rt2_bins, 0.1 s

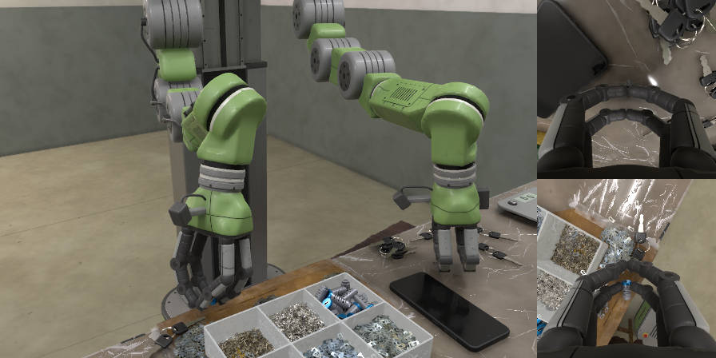R 578 -381 805, 14 -26 -96, -88 -47 0, 0, tips 18 -5 146, 18 8 146, -18 12 147, -18 -13 146. L 688 9 772, 9 10 -99, -70 71 1, 0, tips 18 9 131, 18 -7 131, -18 -6 131, -18 6 131. Camera 1055 -592 1185, -77 51 -38, 55 84 0

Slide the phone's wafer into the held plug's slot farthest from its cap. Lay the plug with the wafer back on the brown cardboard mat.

0 128 128 128 128 128 128 255 128 128 128 128 128 129 128 128 128 128 128 128 128 128 128 128 128 128 255 128 128 128 128 128 128 128 128 128 128 128 128
